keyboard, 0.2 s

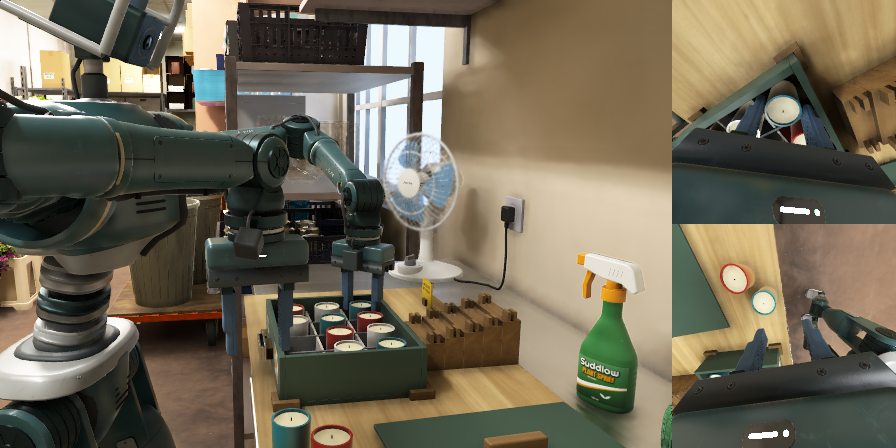R -89 243 631, 0 100 0, -96 0 -28, 50. L 51 328 1034, 0 100 0, 82 0 -57, 50. Base. Camera 407, 0 16 99, 100 -1 0

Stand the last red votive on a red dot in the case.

R> d1 z10 L> a1 r1 z10
